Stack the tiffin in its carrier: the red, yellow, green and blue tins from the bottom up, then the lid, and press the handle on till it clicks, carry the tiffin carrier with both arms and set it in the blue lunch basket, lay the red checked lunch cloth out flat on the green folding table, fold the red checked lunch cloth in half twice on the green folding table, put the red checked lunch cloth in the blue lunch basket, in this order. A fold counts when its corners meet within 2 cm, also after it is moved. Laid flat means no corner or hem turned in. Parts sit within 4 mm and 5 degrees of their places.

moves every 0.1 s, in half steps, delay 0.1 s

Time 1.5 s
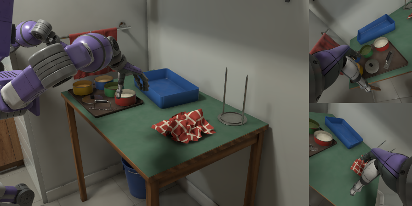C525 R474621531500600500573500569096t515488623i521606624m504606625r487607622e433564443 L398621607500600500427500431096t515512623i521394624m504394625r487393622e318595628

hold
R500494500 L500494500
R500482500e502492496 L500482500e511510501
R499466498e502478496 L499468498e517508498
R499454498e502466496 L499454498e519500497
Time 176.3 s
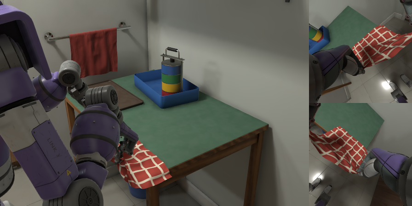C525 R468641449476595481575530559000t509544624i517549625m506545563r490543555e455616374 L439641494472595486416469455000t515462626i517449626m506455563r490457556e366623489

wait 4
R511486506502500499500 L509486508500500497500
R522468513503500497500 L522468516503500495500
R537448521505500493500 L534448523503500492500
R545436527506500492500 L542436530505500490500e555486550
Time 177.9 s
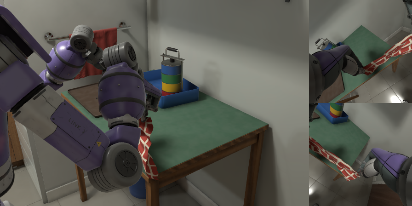C525 R491610463491599492578512561000t509544624i517549625m506545563r490543555e480600391 L461610509489599495412488454000t515462626i517449626m506455563r490457556e392608517

R548448530508500491500e551442506 L548448530506500489500e531450547
R549456531509500492500e533458513 L549456531505500490500e524446548
R552470532506500495500 L552470534503500492500e522458534
R552480534 L552480534
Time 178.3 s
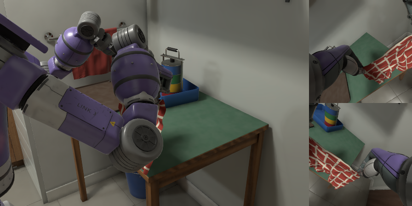C525 R501599470497600498579504562000t509544624i517549625m506545563r490543555e487591393 L471599516496600498412496453000t515462626i517449626m506455563r490457556e398598526

R553490536503500497500 L553490533
R554494535 L553494533500500497500
R552498532502500496500 L553498533502500496500
R552496532 L552496534
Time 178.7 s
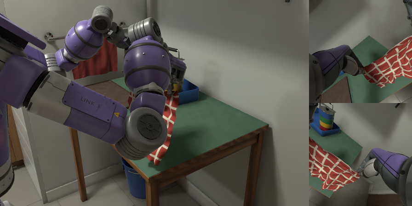C525 R512597477498600499579502562000t509544624i517549625m506545563r490543555e489587399 L482597523498600499412498453000t515462626i517449626m506455563r490457556e404594526

R545498530 L546496528503500497500
R538498525503500497500 L537498524
R522500513 L522500513
R507498505 L508500506500500497500
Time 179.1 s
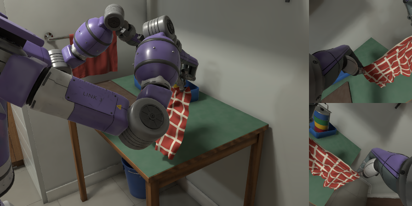C525 R521597483500600500579500562000t509544624i517549625m506545563r490543555e490585403 L491597529499600500412499453000t515462626i517449626m506455563r490457556e408591526

hold
hold
hold
hold
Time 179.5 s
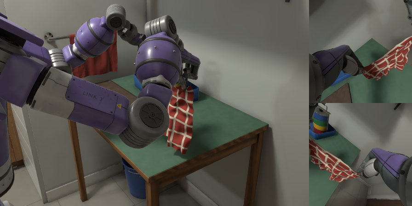C525 R521597483500600500579500562000t509544624i517549625m506545563r490543555e490585403 L491597529500600500412500453000t515462626i517449626m506455563r490457556e408591526

hold
hold
hold
hold
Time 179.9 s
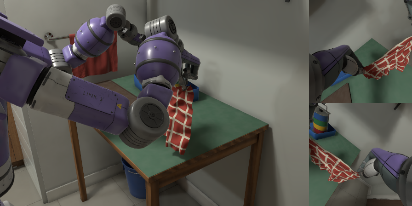C525 R521597483500600500579500562000t509544624i517549625m506545563r490543555e490585403 L491597529500600500412500453000t515462626i517449626m506455563r490457556e408591526

hold
hold
hold
hold
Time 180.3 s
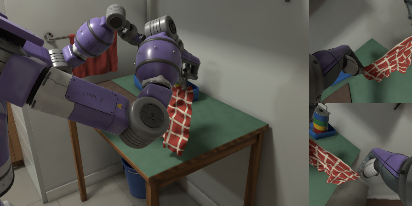C525 R521597483500600500579500562000t509544624i517549625m506545563r490543555e490585403 L491597529500600500412500453000t515462626i517449626m506455563r490457556e408591526

hold
hold
hold
hold
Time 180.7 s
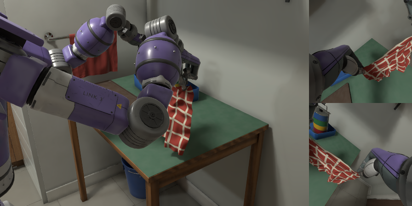C525 R521597483500600500579500562000t509544624i517549625m506545563r490543555e490585403 L491597529500600500412500453000t515462626i517449626m506455563r490457556e408591526

hold
hold
hold
hold
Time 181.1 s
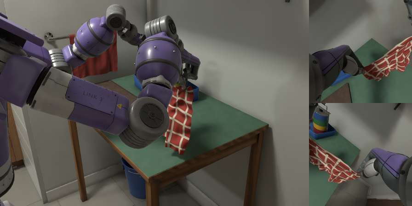C525 R521597483500600500579500562000t509544624i517549625m506545563r490543555e490585403 L491597529500600500412500453000t515462626i517449626m506455563r490457556e408591526

R516502510 L516502510
R533504519 L533502519502500499500
R546506528502500499500 L546504528
R549504531503500497500 L549506531502500496500
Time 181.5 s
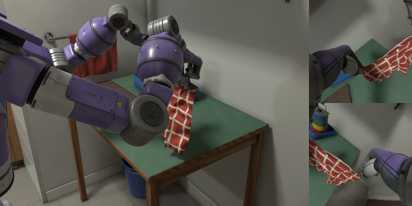C525 R525597486500600500579500562000t509544624i517549625m506545563r490543555e491583406 L495597531501600500412501453000t515462626i517449626m506455563r490457556e411589525

R549506531502500496500 L549508531502500496500
R546508528502502496500 L545510530502500496500
R531520520 L528518520
R512528508503500497500 L508530506
